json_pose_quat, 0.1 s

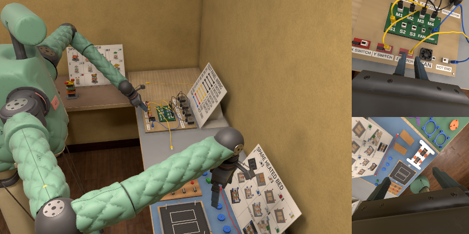R 730 -594 434, 0 0 -100, -65 -76 0, 110. L 591 511 68, 57 0 -82, -1 -100 0, 22. Base. Camera 423 -1307 1246, 17 81 -56, 98 -19 2
{"right": {"position": [0.730, -0.594, 0.434], "rotation": [0.000, -0.939, 0.344, 0.001], "gripper": 0.110}, "left": {"position": [0.591, 0.511, 0.068], "rotation": [0.001, 0.954, -0.002, 0.300], "gripper": 0.022}, "base": [0.000, 0.000, 0.000]}

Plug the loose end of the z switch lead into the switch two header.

{"right": {"position": [0.728, -0.594, 0.435]}, "left": {"position": [0.591, 0.499, 0.120], "rotation": [-0.007, 0.962, 0.029, 0.271]}}
